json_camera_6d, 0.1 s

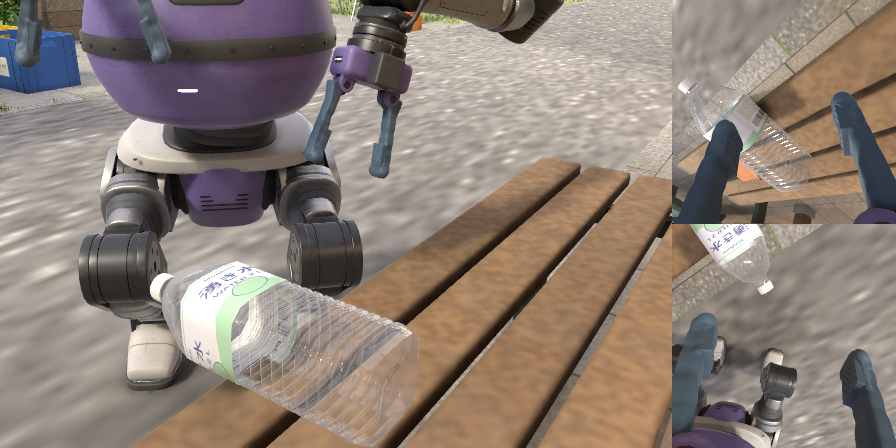R -219 -157 570, -1 92 40, -99 6 -15, 100. L 15 -79 744, -25 96 12, 86 16 49, 75. Camera 391, 1 -92 -40
{"right": {"position": [-0.219, -0.157, 0.570], "rotation": [0.156, 0.395, -0.905, -0.988, 0.056, -0.146], "gripper": 0.100}, "left": {"position": [0.015, -0.079, 0.744], "rotation": [-0.448, -0.225, 0.866, 0.858, 0.164, 0.487], "gripper": 0.075}}

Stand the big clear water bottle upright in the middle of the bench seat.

{"right": {"position": [-0.218, -0.157, 0.570], "rotation": [0.156, 0.395, -0.905, -0.988, 0.056, -0.146], "gripper": 0.100}, "left": {"position": [-0.032, -0.061, 0.747], "rotation": [-0.534, -0.182, 0.826, 0.789, 0.244, 0.564], "gripper": 0.075}}
